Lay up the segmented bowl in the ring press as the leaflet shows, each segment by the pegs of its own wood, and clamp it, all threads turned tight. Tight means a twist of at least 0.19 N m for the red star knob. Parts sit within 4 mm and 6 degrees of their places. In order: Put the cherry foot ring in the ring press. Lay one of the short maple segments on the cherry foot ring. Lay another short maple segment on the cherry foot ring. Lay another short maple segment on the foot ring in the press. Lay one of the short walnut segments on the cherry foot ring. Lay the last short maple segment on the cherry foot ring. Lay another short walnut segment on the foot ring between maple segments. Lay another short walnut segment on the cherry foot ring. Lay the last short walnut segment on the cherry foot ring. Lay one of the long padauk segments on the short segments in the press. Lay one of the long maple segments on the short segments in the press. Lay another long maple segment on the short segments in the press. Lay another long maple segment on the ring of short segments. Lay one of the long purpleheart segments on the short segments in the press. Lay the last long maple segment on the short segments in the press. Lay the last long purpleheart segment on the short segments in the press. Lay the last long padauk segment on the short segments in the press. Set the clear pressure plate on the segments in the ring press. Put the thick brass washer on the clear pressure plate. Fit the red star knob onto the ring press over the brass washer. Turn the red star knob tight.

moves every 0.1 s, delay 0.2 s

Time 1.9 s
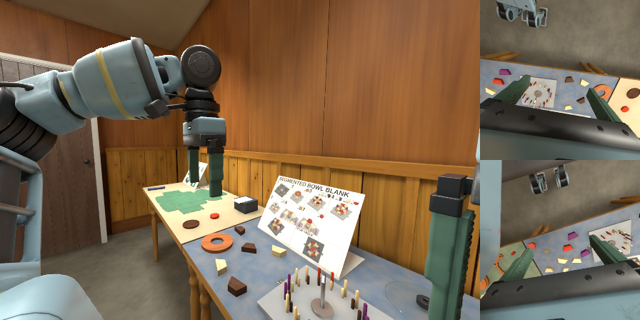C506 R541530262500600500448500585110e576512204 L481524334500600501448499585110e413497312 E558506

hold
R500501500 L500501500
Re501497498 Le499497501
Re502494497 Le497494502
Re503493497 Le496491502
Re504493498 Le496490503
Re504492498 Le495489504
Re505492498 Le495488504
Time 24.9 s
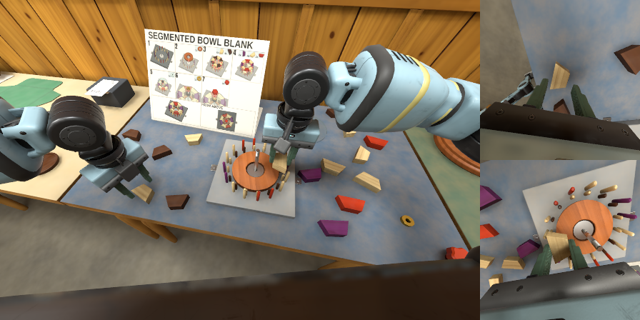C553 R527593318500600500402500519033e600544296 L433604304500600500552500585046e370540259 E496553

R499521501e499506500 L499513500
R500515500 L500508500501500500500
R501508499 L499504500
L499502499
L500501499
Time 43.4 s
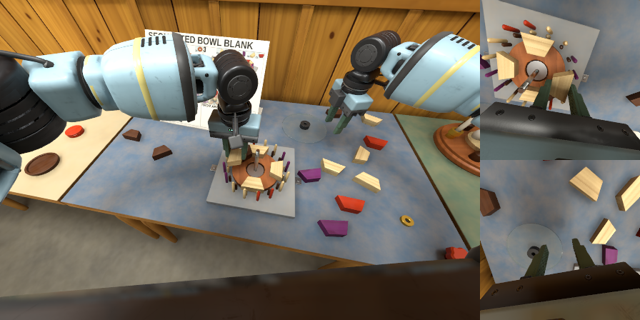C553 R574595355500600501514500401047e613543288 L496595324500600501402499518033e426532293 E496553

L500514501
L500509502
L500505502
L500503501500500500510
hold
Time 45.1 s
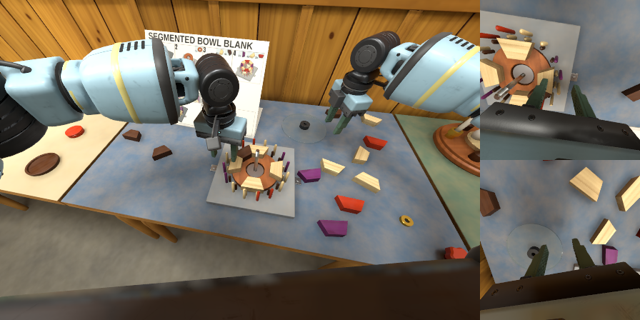C553 R574596355500600500514500401047e613544288 L485595324499600500405499532047e419533292 E496553

L436504495499524500500e448501474
L436504495499523500500e451503471
L436505495500524501500e454505468
L436505495500524501500e459506467
L437505495500524501500e463503465
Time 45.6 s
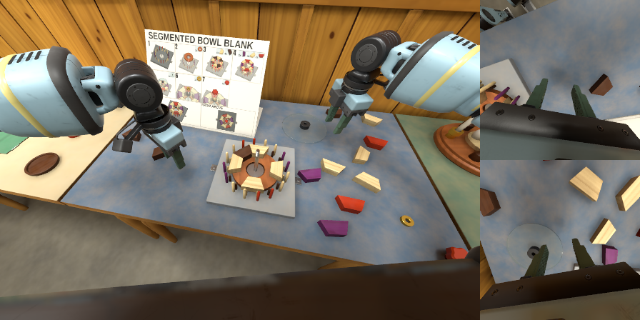C553 R574595355500600500514500401047e613543288 L451596321500600500428500569047e391534279 E496553

L436505495500524500500
L436505495500524500500
L436507495499524501500
L437505496499524501500
L437505495500524500500
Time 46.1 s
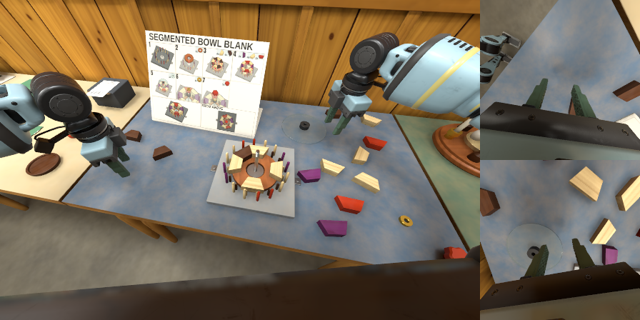C553 R574596355500600500514500401047e613544288 L416600318499600500466499594047e370538259 E496553

L440505495500523500500e485502471
L445505495500522500500e489500476
L458503497500517501500
L471502499500511501500
L486502499
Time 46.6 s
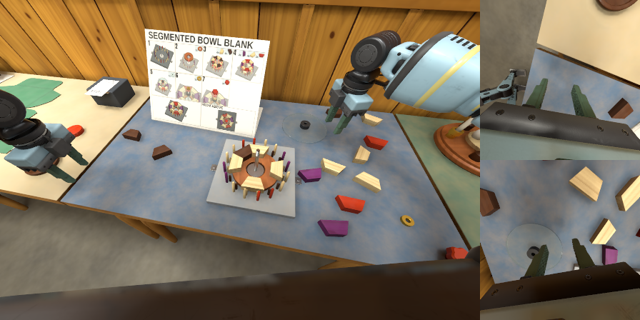C553 R574595355500600500514500401047e613544288 L383602315499600500507500600047e361539242 E496553

L496500500500502500500
hold
hold
hold
hold
B504499498
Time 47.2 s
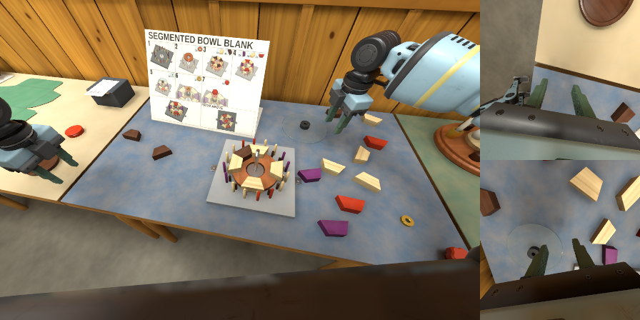C553 R574595355500600500514500401047e613543288 L378602314499600500515500599047e360540240 E496553

B515496492
B530492485
B543488478
B550485474
B551484473
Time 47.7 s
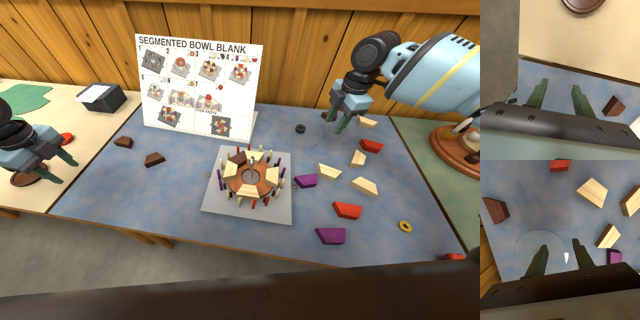C553 R575595355500600501514501401047e612544287 L378602315499600501515500599047e360540237 E496553

L500500499 B546486476
B537490481
B523494488
hold
hold
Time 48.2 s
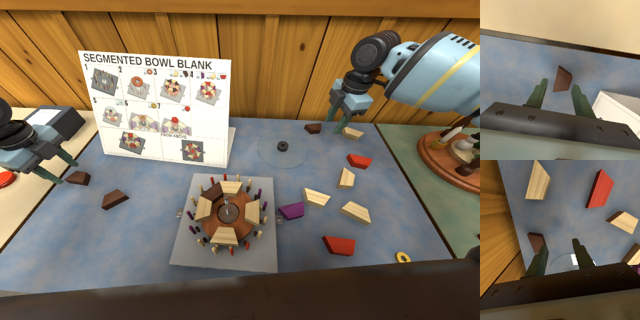C553 R574595354500600500514500401047e612543286 L378603314499600500515501599047e359540237 E496553

R496500505503500500500 B500500500
R491506517505500501500
R488516526507500501500
R487518527509501501500
R489514520508501501500
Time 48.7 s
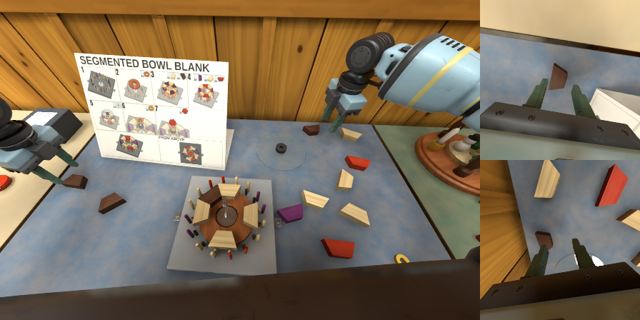C553 R572597359499600505514505401047e611544289 L378603314499600500515500599047e360540239 E496553

R493511514505500501500
R497507509503500500500
hold
hold
hold
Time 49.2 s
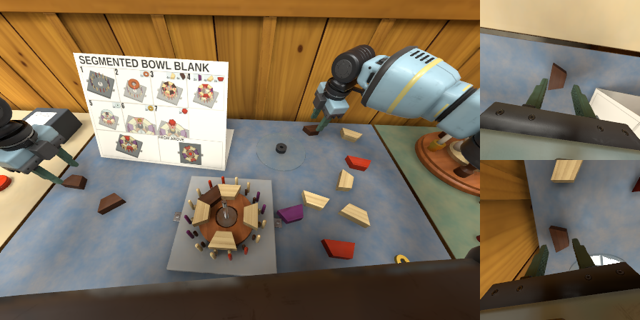C553 R568604368498599515513515402047e606548292 L378603314499600500515500599047e360540240 E496553

R500509500
R499518500
R499519500
R500514500
R500508500
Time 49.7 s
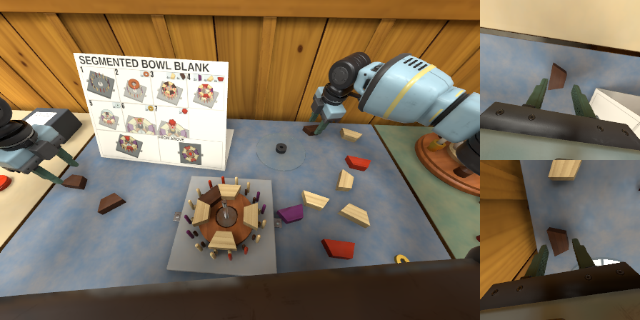C553 R568608368498599515513515402047e606550292 L378603314499600500515500599047e360540240 E496553

hold
hold
R501500500500500500485
hold
hold
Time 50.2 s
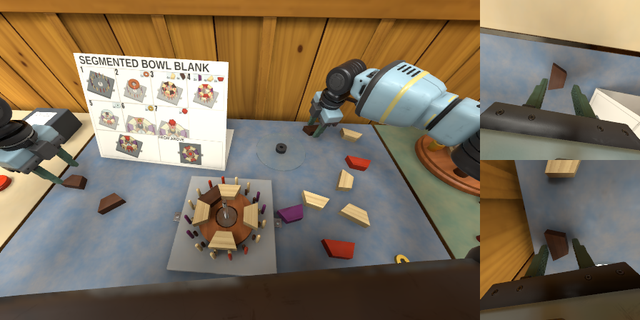C553 R568611368498599515513515402047e605552292 L378603314499600500515500599047e360540240 E496553

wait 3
R500500499
R501500494
R501500488e510496495
R501500485
R502500486500500500513
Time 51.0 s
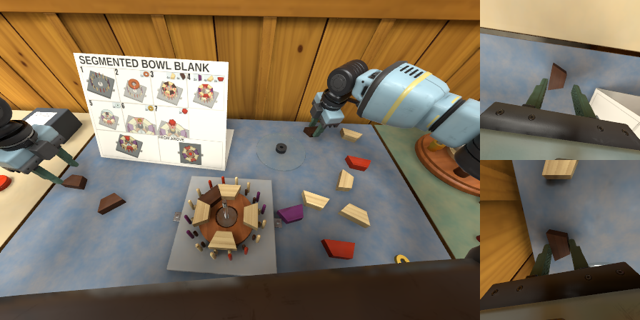C553 R568611366498599516513516402034e607552292 L378603314499600500515500599047e360540240 E496553

R501500492
hold
hold
R500500501499500500500
R500500500495500500500
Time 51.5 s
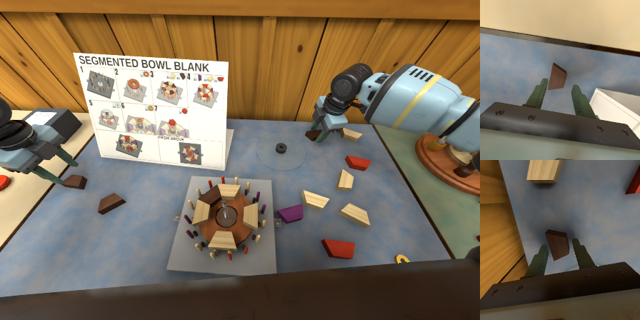C553 R568611362498599516513516402047e611551289 L378602314499600500515500599047e360540240 E496553

R500500500492500499500
R500500500491500499500
R500500500491500499500
R500500500494500499500
hold
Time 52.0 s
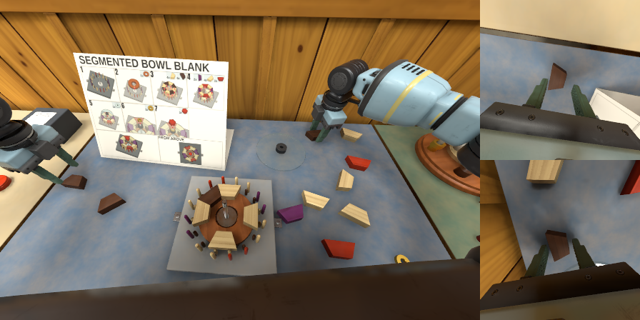C553 R569611362499600504513504401047e607551292 L378602314499600500515500599047e360540240 E496553

hold
R500500499500500500460
R501500498500500500460
R501500498500500500460
R500500499500500500466
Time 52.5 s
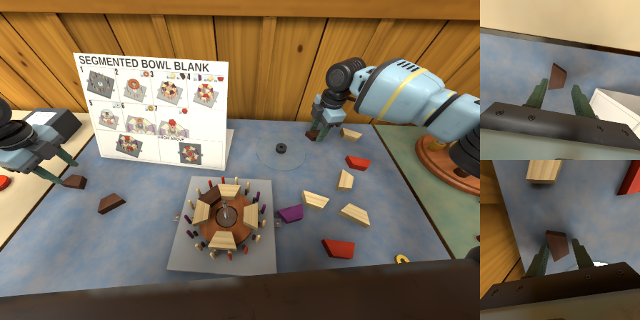C553 R568611362500600500513500401038e604551293 L378602314499600500515500599047e360540240 E496553

hold
hold
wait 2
R500492499
R497484497500501500500
R489483489500505500500
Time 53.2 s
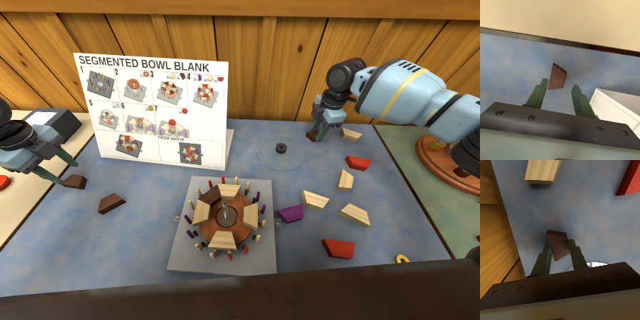C553 R569611361500600500513500401033e604551293 L378602314499600500515500599047e360540240 E496553

R479486479500510500500
R468486468500514500500e508492496
R460485461499516500500
R458486458499518500500
R456486457499519501500
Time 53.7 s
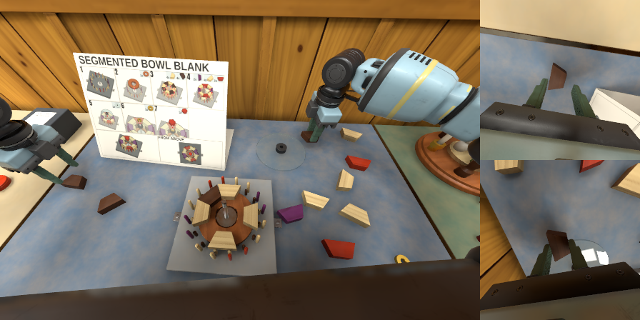C553 R558602350500600501496501400033e608547291 L378602314499600500515500599047e360540240 E496553

R456488456499518501500
R456488455499518500500e486496508
R456489456499519500500e482494510
R456490456499519500500e477495512
R456492456499519500500e473497513
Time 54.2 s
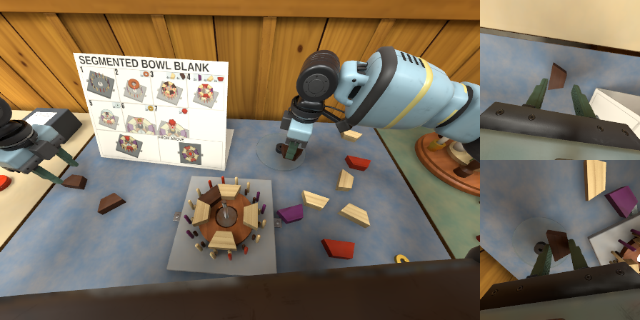C553 R534595326500600501463501407033e605546293 L378603314499600500515500599047e360540240 E496553

R456492457500519501500e469497513
R458494458500518501500e467498512
R462497462499516500500e465498511
R471501471499513500500
R481503481500509500500
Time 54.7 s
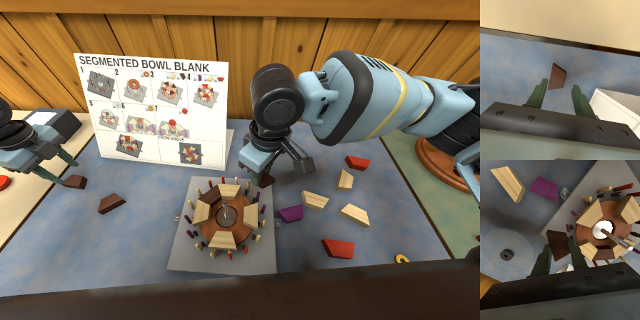C553 R511591303500600501433501425033e589543300 L378603314499600500515500599047e360540240 E496553

R491502491
hold
hold
hold
hold
R500502504499501500500 L499504496
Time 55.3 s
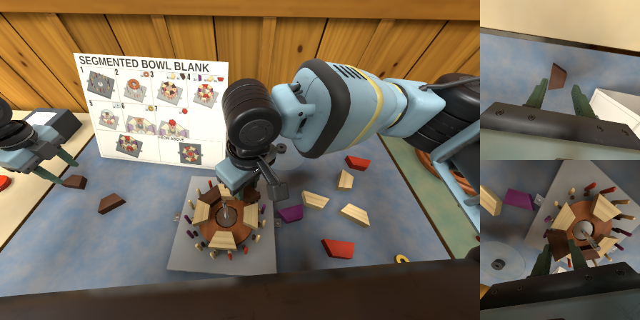C553 R503592296500600501426501433033e580543302 L378603314499600500515500599047e360540240 E496553

R501506507 L499508492
R501511505 L499512494
R501514502 L499514498501499500500
R500512501 L500514499
R500509500 L500512499500500500500
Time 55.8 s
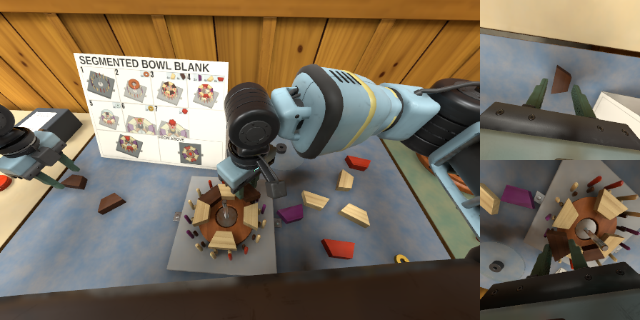C553 R504596298500600500425500434033e580545302 L377607312499600500515500599047e359541238 E496553

R498505497 L500507500
R496502496 L500504500500500500460
R496502497 L500502500500500500460
R498503499 L500501500500500500460
R500507500 L500500500500500500490
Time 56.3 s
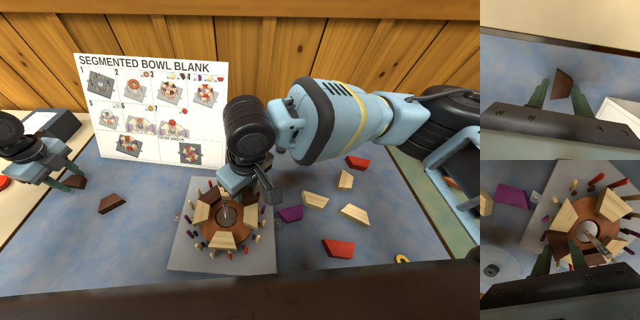C553 R503599297500600500425500434033e580548302 L377611312499600501514500599036e360542238 E496553

R500510500 L500500500500500500490
R500508500 L500500500500500500490
R500505500
hold
hold
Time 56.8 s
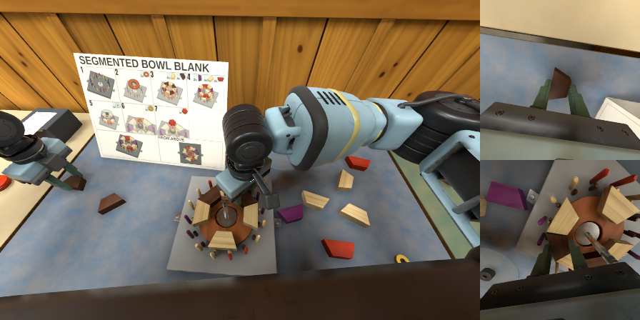C553 R502603297500600500425500434033e579550302 L377611312499600501514500599033e360543238 E496553

R500500500
hold
R500500500500500500510
hold
hold
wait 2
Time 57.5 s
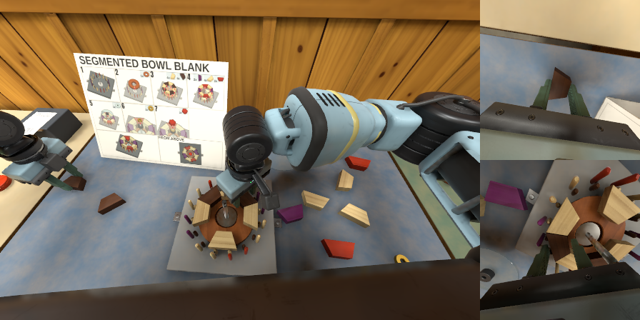C553 R502603297500600500425500434043e579550302 L377611312499600501514500599033e360543238 E496553

hold
R500490500 L501492500
R501480500 L504484499500501500500
R505480502501504500500 L516483494500503500500
R511485504500509500504e512489498 L530486489500506500500
R523492508500519500500e524493495 L544487483500509500500
R535498513500529500500e537498490 L553487480499511499500
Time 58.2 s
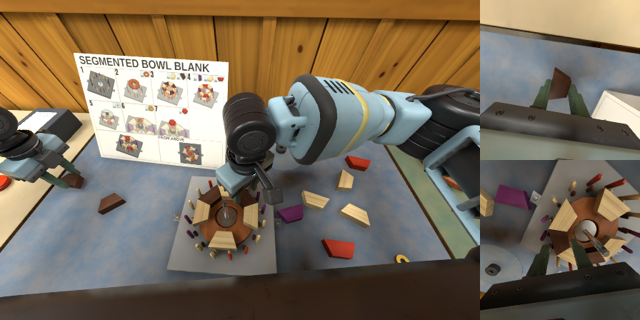C553 R503597297500600500424501435043e580547302 L381606311499600501516499599033e359542237 E496553

R545502516500536500500e545501485 L558487478499511499500
R549503518500540500500e547501481 L559487478500511500500
R551505517500541500500e545503478 L558489477499512500500
R551504518500541500500e544502475 L559489478499512499500e512491526
R550505518500541500500e539501474 L559490478499512499500
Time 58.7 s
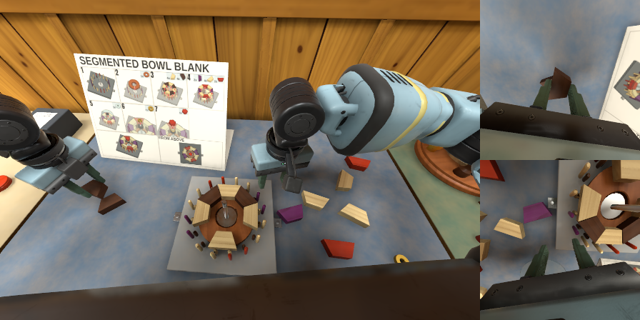C553 R523596304500600500401500486047e600546296 L409599300498600501535499594033e360539241 E496553

R550506518500541500500 L559491477499512499500
R551506519500541500500 L559491477500512499500
R551505519500541500500 L559492477500511500500
R550506518500541500500 L559493478499511500500e541488547
R551507518500541499500 L559494478499512499500
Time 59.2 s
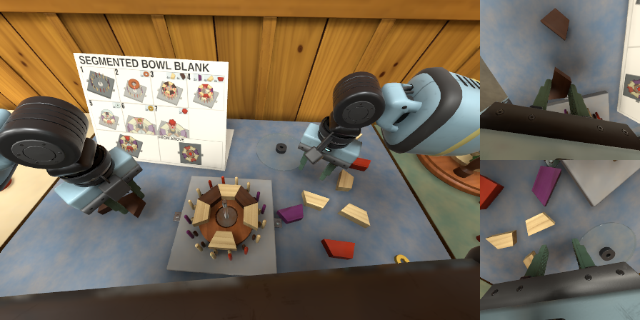C553 R551598314499600501420499560047e621547281 L441594288499600501555500583033e370535259 E496553

R551506518500541499500e518496478 L556496479500512499500
R550506518500541500500 L551498480500510499500
R547505517501539500500 L539501484499507500500
R543505515501535500500 L526502490499505500500
R532504512500526500500 L512502496500503499500
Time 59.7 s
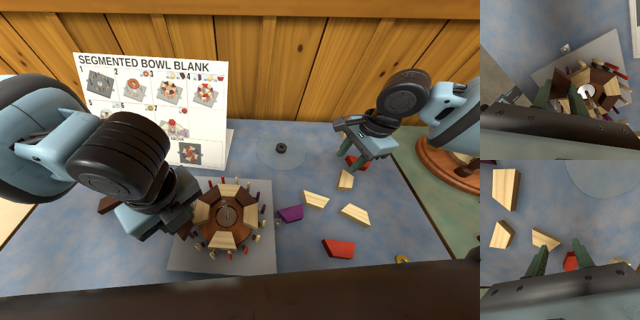C553 R579601324500600500486499599047e632546268 L472591276499600501572500570033e396530282 E496553

R520503508500517500500 L503501499
R510501504500508499500
hold
R500500500500500500500 L500500500
hold
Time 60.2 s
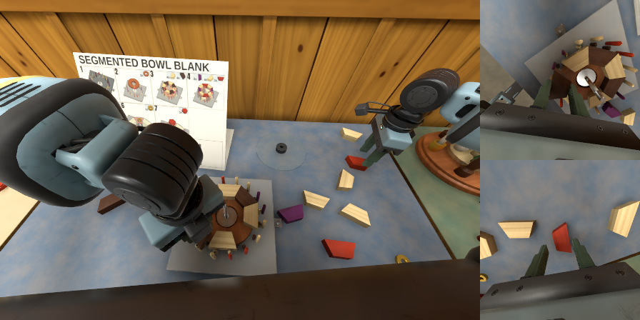C553 R595603330500600501530499595047e635547264 L479592274499600501575500566033e404530286 E496553

hold
L501503504
L501507507501499500500
L501511505e501503501
L500514501
L499513499
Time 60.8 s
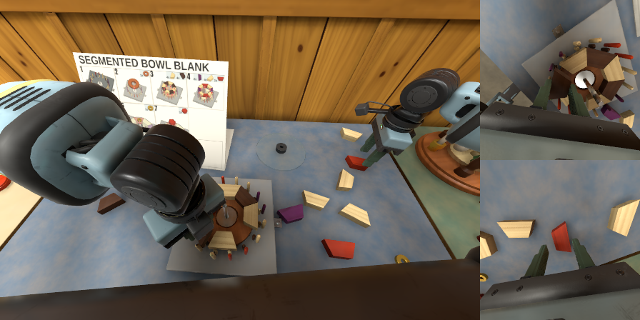C553 R595603330500600501530499595047e635547264 L479594275499600501575500567033e404531286 E496553

L500509500
L503504503
L505502504
L503502503
L501503501
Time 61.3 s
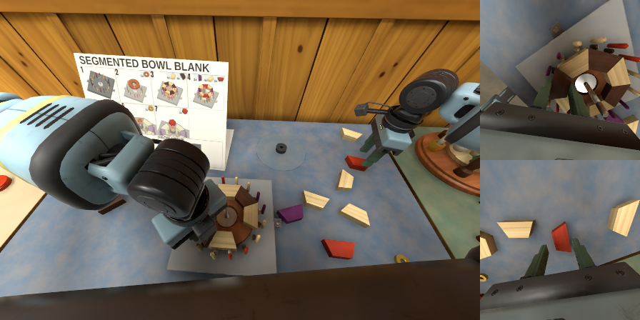C553 R595604330500600501530499595047e635547264 L480599276499600501574500567033e405534287 E496553

L500507500
L500510500
L500508500
L500505500
hold
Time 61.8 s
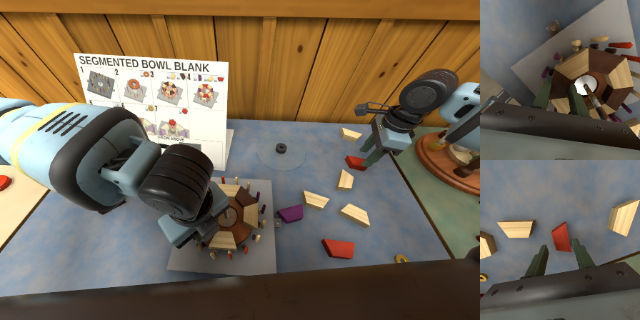C553 R594604330500600501530499595047e635547264 L480603277499600501574500567033e406537288 E496553

L500501500
hold
hold
L500500500500500500510
hold
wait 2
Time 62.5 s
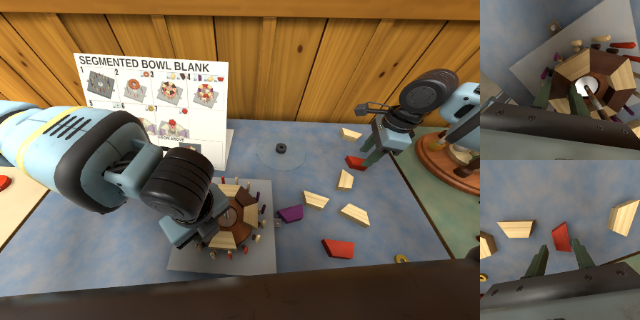C553 R594604330500600501530499595047e635547264 L480604277499600502574500567039e406537288 E496553

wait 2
L500489500
L499479500
L493480502500497500500
L485486504500491500504
L471493509500482500500e467492483
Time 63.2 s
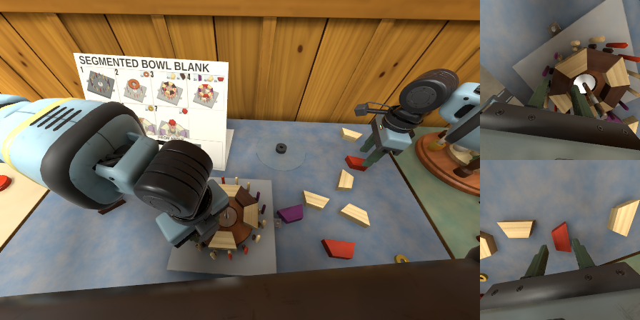C553 R594604330500600501530499595047e635547264 L480599277499600502574499567043e405535287 E496553

L457499514500473500500
L447502517500467500500
L443504517500464500500
L441506517500463500500
L441507518500463500500e460506454
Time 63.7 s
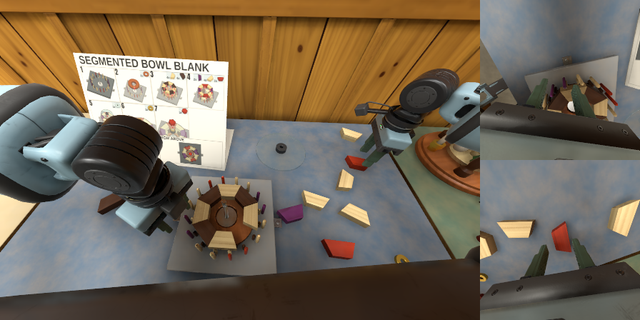C553 R595604330500600501530499595047e635547264 L462595282499600502543499590047e386533275 E496553

L441508518500464500500e466505454
L443508518501465500500
L445510517501466501500
L450511516500469501500
L463510512500477500500
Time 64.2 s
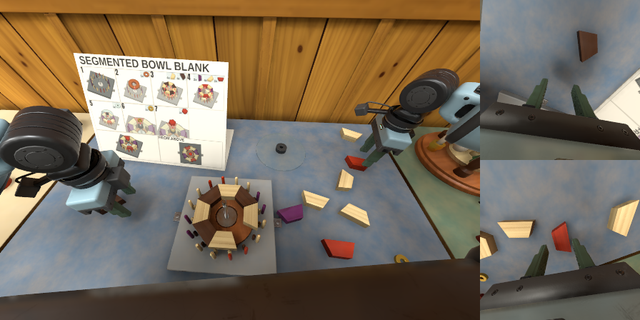C553 R594604330500600501530499595047e635547264 L430599292500600502475499597047e365537250 E496553

L476508508500485500500
L488504504500492501500
hold
hold
L501500500
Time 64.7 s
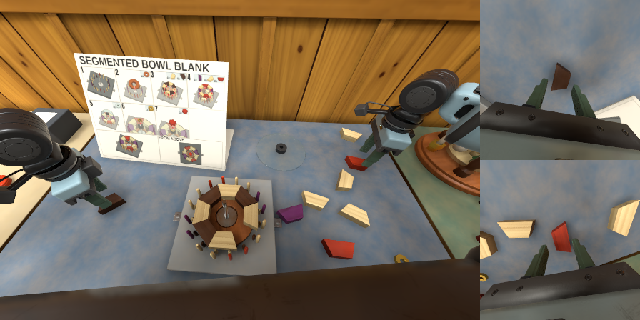C553 R595604330500600501530499595047e635547264 L412604297500600501440499580047e360540240 E496553

hold
hold
L499509498
L497518497500501499500
L497518497
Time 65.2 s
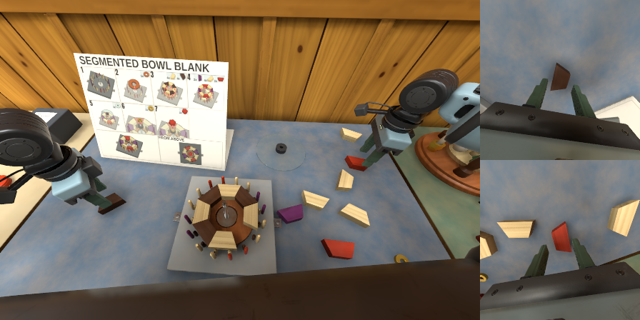C553 R594604330500600501530499595047e635547264 L412604297499600501440498580047e360540240 E496553

L499514498
R500500500 L500508499
hold
hold
L500500500501500500460
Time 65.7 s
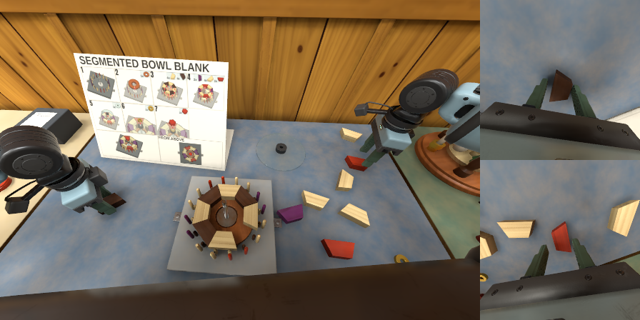C553 R594604330500600501530499595047e635547264 L411612296500600501440499580047e360543240 E496553

L500500501501500500460
L500500500500500500460
hold
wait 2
L500488500e500492500
L501473500
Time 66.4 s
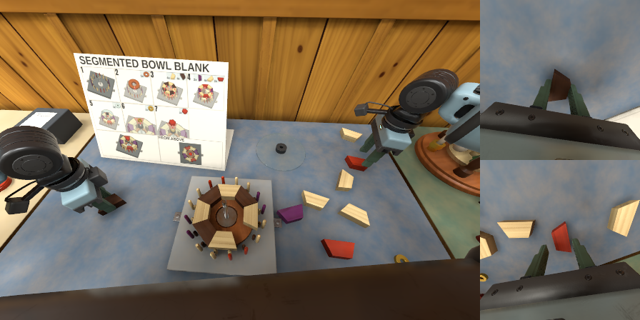C553 R594604330500600501530499595047e635547264 L411612296500600502440498580033e360543239 E496553

L506458499
L513450497
L527450493499499500500
L540456490
L550464487500499500500e518476531
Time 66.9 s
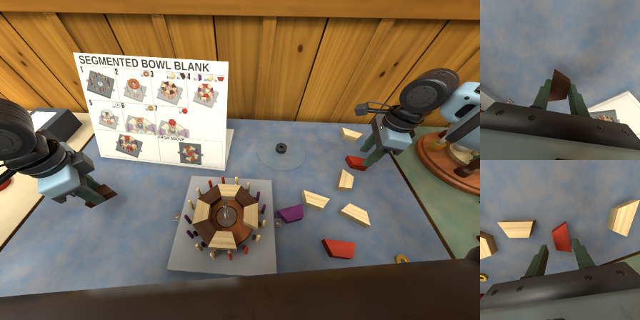C553 R594603330500600501530499595047e635547264 L414595295500600502440498580033e360537239 E496553

L556473485500499500500
L559480484499498500500
L560486484
L561491484500499499500e541480542
L562496484500498499500e547481541
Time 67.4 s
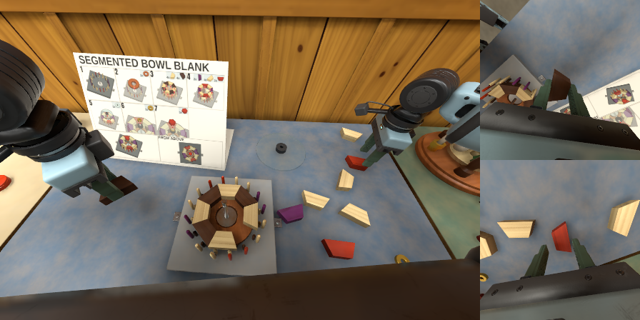C553 R594603330500600501530499595047e635547264 L441576288499600502438498579033e371525257 E496553

L563501483e553482539
L563505483500499499500
L561511484500498499500
L559518485
L552527486e557506522
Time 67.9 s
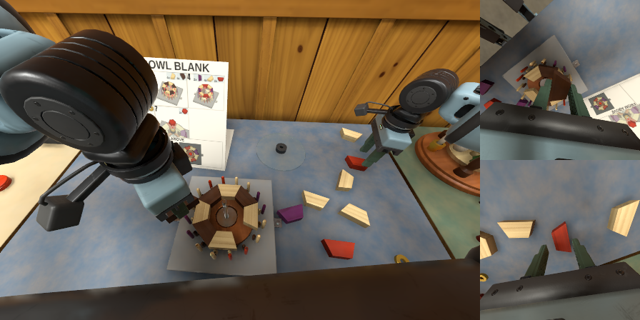C553 R594604330500600501530499595047e635547264 L475575279499600502436498577033e399516279 E496553

L543533489500499499500e549510516
L527531493
L512525497
L504514500
hold
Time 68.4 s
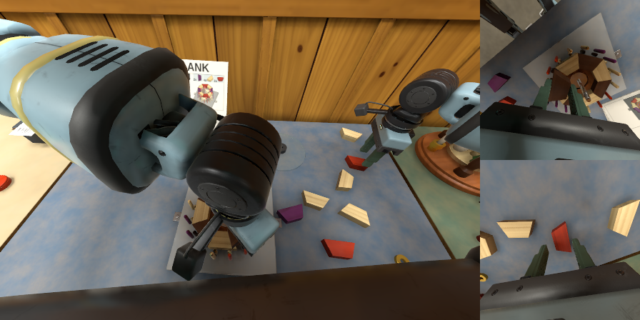C553 R594604330500600501530499595047e635547264 L499589273499600502435498576033e427519290 E496553

hold
hold
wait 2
L500500501
hold
hold
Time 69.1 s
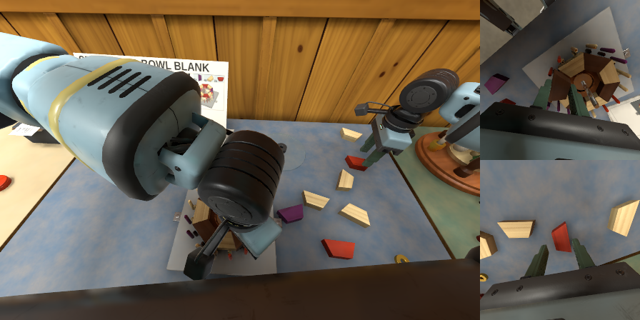C553 R594604330500600501530499595047e635547264 L500592273500600502435498576033e428521291 E496553

hold
R500509500 L501503502499499500500
R501517499 L502506504
R501518499 L503511503
R501513500 L502514500
R500508500 L500512499
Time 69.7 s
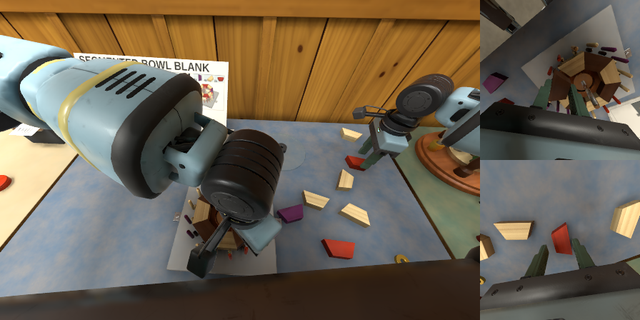C553 R595607330500600501530499595047e635548264 L501594274500600501434499575033e428522292 E496553

R499504500500500500460 L499508500
R500501500500500500460 L498505502
R500500500500500500460 L497503504
R500500500500500500490 L497502504
R500500500500500500490 L499503502
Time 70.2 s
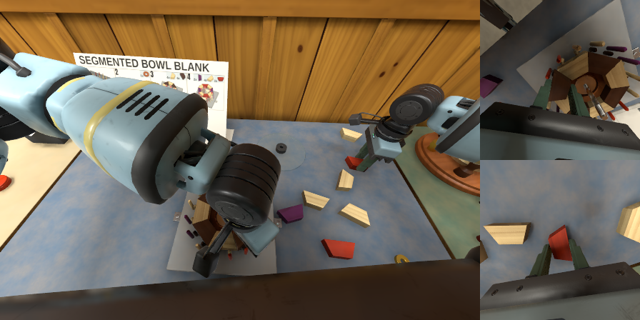C553 R595611330500600501530499595034e635549264 L501599274500600501434499575033e429526292 E496553

R500500500500500500490 L500506500
L500509499
L500509500
L500506500
hold
